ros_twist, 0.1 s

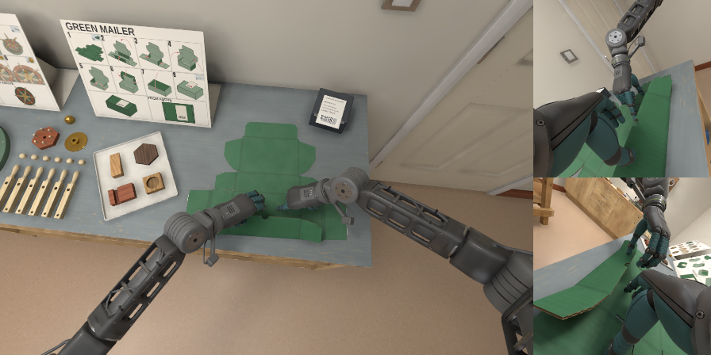R 424 -94 832, 6 1 -100, -1 100 1, 69, tips 13 -14 122, 17 106 124, 5 33 83, -9 30 78. L 393 43 875, 17 -25 -96, -55 78 -30, 50, tips 17 -15 124, 21 -80 125, 4 -80 125, -12 -81 122. Base. Head 0 69. Camera 216 0 1617, 36 0 -93, 0 -100 0

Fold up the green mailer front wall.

right_twist: {linear: {x: 0.000, y: 0.000, z: 0.000}, angular: {x: 0.00, y: 0.00, z: 0.00}}
right_gripper: {position: 0.053}
right_thumb: {thumb_x: 0.000, thumb_y: 0.000, thumb_z: 0.000}
right_index: {index_x: 0.000, index_y: 0.000, index_z: 0.000}
right_middle: {middle_x: 0.000, middle_y: 0.000, middle_z: 0.000}
right_ring: {ring_x: 0.000, ring_y: 0.000, ring_z: 0.000}
left_twist: {linear: {x: -0.068, y: 0.021, z: 0.084}, angular: {x: -0.20, y: -0.23, z: 0.70}}
left_gripper: {position: 0.047}
left_thumb: {thumb_x: -0.010, thumb_y: 0.015, thumb_z: -0.001}
left_index: {index_x: 0.000, index_y: 0.000, index_z: 0.000}
left_middle: {middle_x: 0.000, middle_y: 0.000, middle_z: 0.000}
left_ring: {ring_x: 0.000, ring_y: 0.000, ring_z: 0.000}
cmd_vel: {linear: {x: 0.000, y: 0.000}, angular: {z: 0.00}}
head: {pan: 0.00, tilt: 0.00}
